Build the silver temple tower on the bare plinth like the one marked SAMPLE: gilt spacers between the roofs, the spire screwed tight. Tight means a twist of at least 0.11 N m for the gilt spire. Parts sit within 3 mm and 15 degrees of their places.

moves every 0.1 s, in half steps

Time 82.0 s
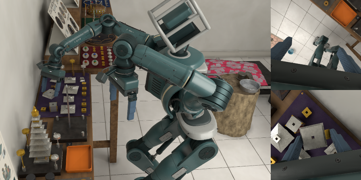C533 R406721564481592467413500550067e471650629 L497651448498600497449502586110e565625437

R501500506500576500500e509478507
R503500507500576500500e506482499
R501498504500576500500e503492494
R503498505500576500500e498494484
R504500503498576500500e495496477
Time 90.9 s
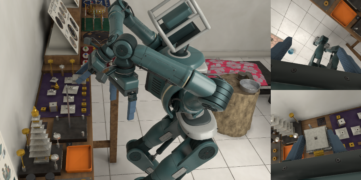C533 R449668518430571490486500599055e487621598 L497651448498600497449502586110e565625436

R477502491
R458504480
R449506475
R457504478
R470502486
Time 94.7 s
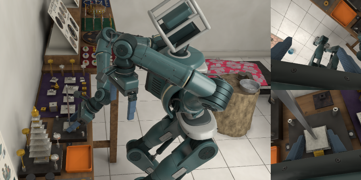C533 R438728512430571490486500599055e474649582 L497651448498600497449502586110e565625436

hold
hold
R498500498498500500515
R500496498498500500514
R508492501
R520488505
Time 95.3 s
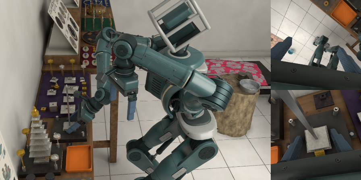C533 R439727512430571490486500599069e474649582 L497651448498600497449502586110e565625436

R531482508502496498500
R536474517505488497500
R527464536510470489500
R515456553513452480475
R500456559516438476500
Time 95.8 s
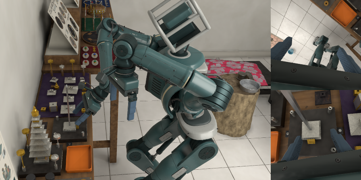C533 R446720519439577481466496594064e474641596 L497651448498600497449502586110e565625436

R488464557513432478500e498482629
R475474549508434483500e500502615
R467482546504438486500
R458488542502440488500
R448492539497440493500
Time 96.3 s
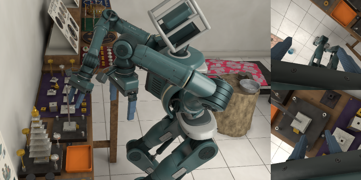C533 R440713531467586461423499564044e473643625 L497651448498600497449502586110e565625436

R442496536492440497500e485594565
R438498538488438498500e483614548
R436500539486438500500e486618526
R438506540481436503500e488602500
R438512540475434507500
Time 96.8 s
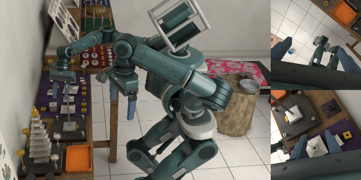C533 R423712542499580440400505508044e469670635 L497651448498600497449502586110e565625436

R447524531475442507500
R460538523481460505500
R476540513489478505500
R489532507
R496520501
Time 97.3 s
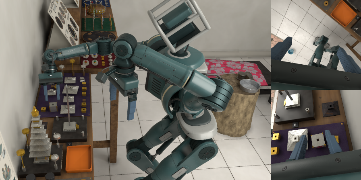C533 R414719547517570431403500476044e467681626 L497651448498600497449502586110e565625436

hold
R500502500
hold
R500500502500500500500
R500506500
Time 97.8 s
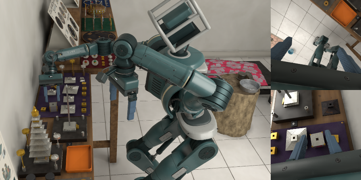C533 R413721547517571431403500476044e467682627 L497651448498600497449502586110e565625436

R500512498
R500522498
R500532498
R500532498
R500524498
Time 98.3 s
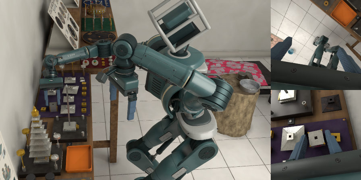C533 R414727547517570431403500476044e467685626 L497651448498600497449502586110e565625436

R500514498
R500506498500498500460
R500502500500498500460
R500500500500500500460
R500500500500502500490
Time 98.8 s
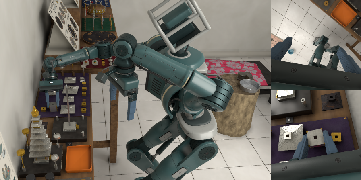C533 R414729547517570431403500475034e467686625 L497651448498600497449502586110e565625436

R500500500500500500490
R500490500500500500490
R500476500
R502460498500514500500
R505450495502534500500
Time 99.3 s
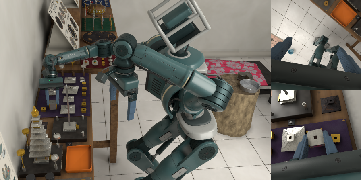C533 R414725546515571431402500479033e468684627 L497651448498600497449502586110e565625436

R512434490502552500500
R523416483500560502500
R531406480498562502500
R537404479496560499500e519408535
R535410481498560498500
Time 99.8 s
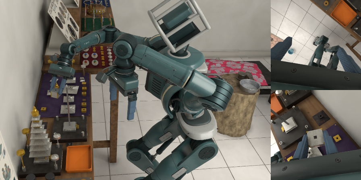C533 R420703542478570433405499531033e473667643 L497651448498600497449502586110e565625436

R533418482498560498500
R531422484498562498500
R530422488498566498500
R530422488500568500500
R532424488500568500500
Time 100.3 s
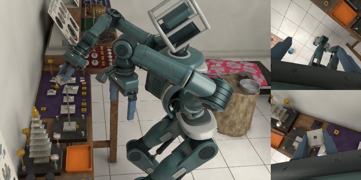C533 R427684539448571452432500573033e476643637 L497651448498600497449502586110e565625436

R531432484498566500500
R527442478498566500500
R526454459498554498500
R525460435498536498500e518458389
R522474416500520500500
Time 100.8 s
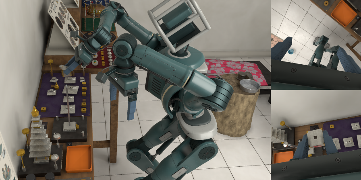C533 R435668530431571488483500598033e480628612 L497651448498600497449502586110e565625436

R515490407
R509502421
R504506446
R500502472
R499500490
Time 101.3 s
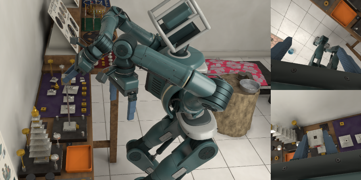C533 R437667512430571490486500599033e482628593 L497651448498600497449502586110e565625436

hold
hold
R500502500
R500510500
R500518500500502500500
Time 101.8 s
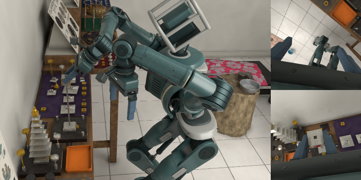C533 R438668512430571490486500599033e482628593 L497651448498600497449502586110e565625436

R500524500
R500528498
R500538500
R500552500
R498576500
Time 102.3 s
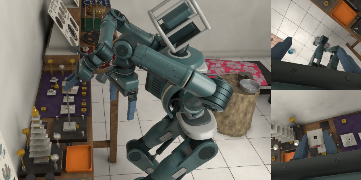C533 R438677512430571490487500599033e480631592 L497651448498600497449502586110e565625436

R498596500
R498608500
R498612500e482540485
R498614500e484542482
R498608500
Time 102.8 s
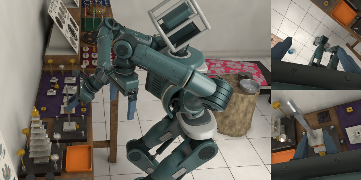C533 R438702512430571491487500599033e475642589 L497650448498600497449502586110e565625436

R496594499
R496574499
R496546499
R496526499
hold
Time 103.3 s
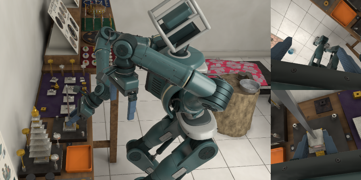C533 R438722512430571490486500599033e473651586 L497650448498600497449502586110e565625436

hold
R496502499
hold
R496502499500500500514
R496500499
R500494500
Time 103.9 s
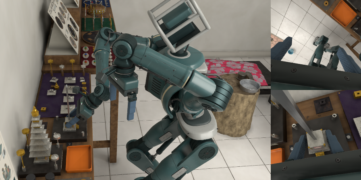C533 R438722512430571491486500599047e473651585 L497651448498600497449502586110e565625436

R514488502
R528484504
R548476507
R562472517500500500481e511466508
R553476540500502500500e507464525
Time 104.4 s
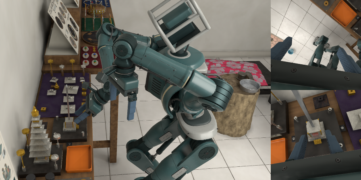C533 R449717515430571490486500599041e474646587 L497651448498600497449502586110e565625436

R533486567500504500500e499470548
R507498592500506500500e492478572
R489506607500506500500e489486589
R476508614500506500500e492490600
R468508613500506500500e498494603
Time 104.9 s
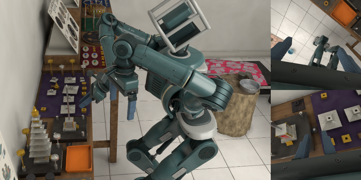C533 R449716538430571493490500600028e473641606 L497651448498600497449502586110e565625436

R462506610500506500500e506498604
R457506607500506500500e512502603
R451506606502506500500e518504602
R449506606502506500500e524508598
R449506604500506498500e528526605
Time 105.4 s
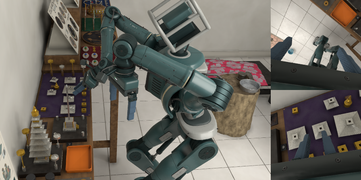C533 R437718566429571497495500600028e476641634 L497651448498600497449502586110e565625436

R449506602500506500500e531544607
R452510598502506500500e532556600
R459516587
R472518559500504500500
R483520532e509526523
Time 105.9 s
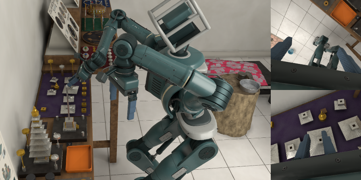C533 R425722590430571499500501600028e484652656 L497650448498600497449502586110e565625437

R494514513e501520508
Re500508502
hold
hold
R500510500
R502520500500498498500
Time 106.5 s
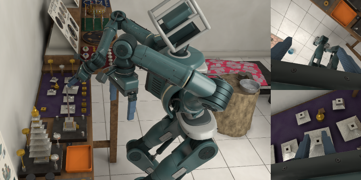C533 R425724591429571500500500600028e484655657 L497651448498600497449502586110e565625436

R502524500
R502522502502500498500
R500516502
R500508500
R500502500
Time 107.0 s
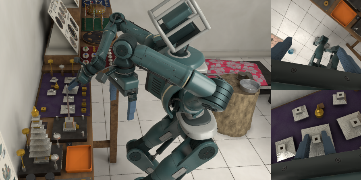C533 R425728591430572500499499600028e483657657 L497651448498600497449502586110e565625436

hold
R500500500500500500472
hold
hold
hold
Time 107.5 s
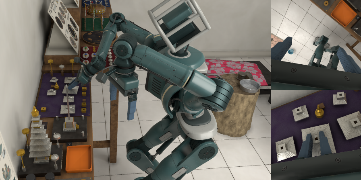C533 R425728591430572500499499600017e483657657 L497651448498600497449502586110e565625436

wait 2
R500500502
R500490500
R500474498
R503448480500496500500
R509428463e502460486
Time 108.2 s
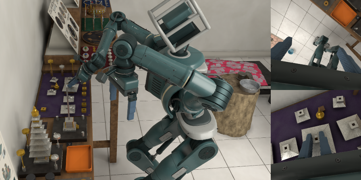C533 R425723590430572499498499600017e484655657 L497651448498600497449502586110e565625436

R514418445500496500500e496450471
R515414435500496502500e492448458
R514412429500494502500e492448454
R514414427e493450451
R516416428498496500500e495452449
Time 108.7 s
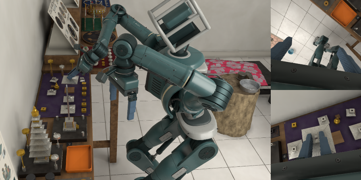C533 R429700573430571497495499600017e482641646 L497651448498600497449502586110e565625437

R516416428498494500500e499452449
R516414428500494500500
R517416426500494500500
R517418424500494502500
R515422421500494502500
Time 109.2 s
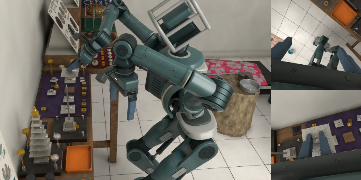C533 R433678553430571493490500599017e482630632 L497651448498600497449502586110e565625436

R514434413500494502500
R514450403498496500500e504472414
R511468394
R509482392
R508498398500498502500
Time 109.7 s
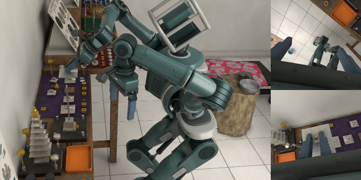C533 R437666527430571491487500599017e483624607 L497651448498600497449502586110e565625436

R507506410
R503506434
R502504460
R501502482
hold
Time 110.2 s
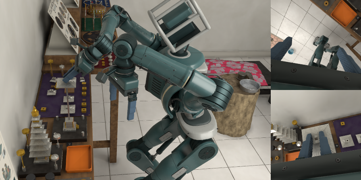C533 R438667512430571490486500599017e484626592 L497651448498600497449502586110e565625436

hold
hold
hold
R500508500
R500516500
R500522500500502500500
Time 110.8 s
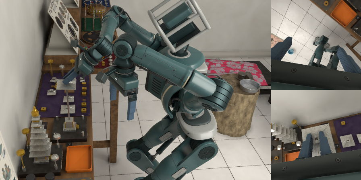C533 R438669512430570490486500599017e483627593 L497651448498600497449502586110e565625436

R500524500
R500530500
R500540500
R500562500
R498580500
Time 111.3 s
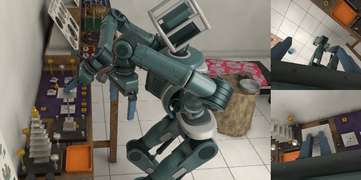C533 R438682512430571491487500599017e481630592 L497651448498600497449502586110e565625436

R498594498e486528488
R498600500
R498600500
R498596500
R498578498
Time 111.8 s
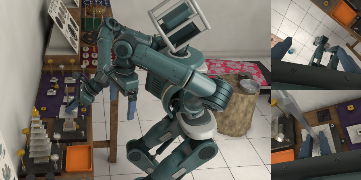C533 R438707512430571491487500599017e476640588 L497651448498600497449502586110e565625436

R498560498
R498538498
R498522500
hold
hold
hold
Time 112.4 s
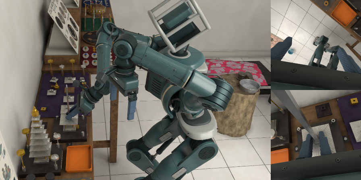C533 R438714512430571491487500599017e475644586 L497651448498600497449502586110e565625436

R498500498500500500515
R500496498500500500514
R508494499
R522490505
R533486513
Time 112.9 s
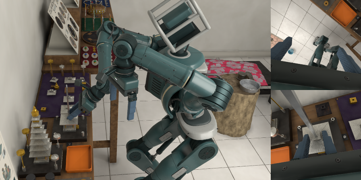C533 R441713513430571491487500599031e475643586 L497651448498600497449502586110e565625436

R539486524e508474515
R536496547e503472535
R526508574e496478556
R515516593500500500500e492484572
R511520596e491490579
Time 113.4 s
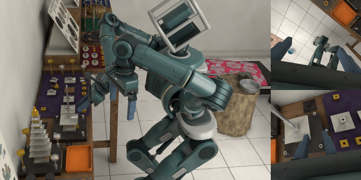C533 R448714530430571490487500599031e475638598 L497651448498600497449502586110e565625436

R509522590e494496572
R507528580e496502560
R502534557e492510539
R499540536e489520521
R497538518500500500500e492518503
